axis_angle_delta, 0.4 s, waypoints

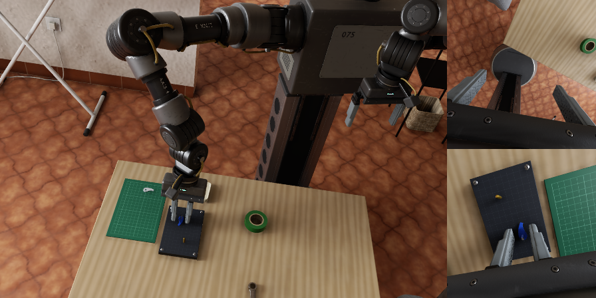R 385 -501 31, 25 -7 -97, -28 -96 0, 26. L 316 -22 304, 0 0 -100, 0 -100 0, 110. Camera 1100 -600 1046, -68 18 -72, 15 98 10

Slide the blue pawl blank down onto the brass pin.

right position: 0.0 0.0 -0.5; rotation: 0.97 -0.25 0.07 0.2
left position: 0.0 0.0 0.0; rotation: -0.30 0.41 0.86 0.1
